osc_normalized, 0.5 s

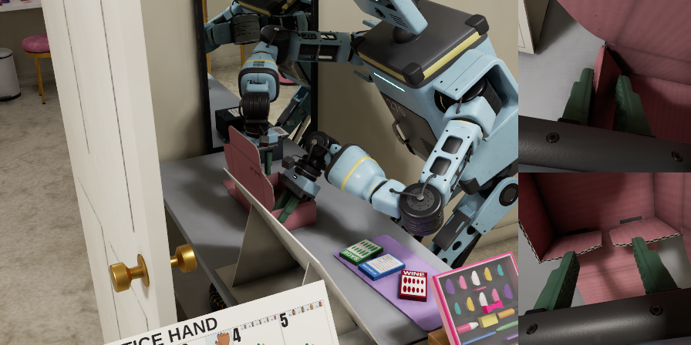R 548 -56 73, 2 1 -100, 99 15 3, 55. L 558 156 50, 61 8 -79, 13 -99 0, 24. Base. Camera 1030 1490 875, -27 -85 -44, -95 32 -3

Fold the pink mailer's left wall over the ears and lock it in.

[0.000, 0.000, 0.000, 0.000, 0.000, 0.000, -0.03, -0.003, 0.035, -0.070, 0.011, -0.052, -0.001, 0.85, 0.000, 0.000, 0.000]
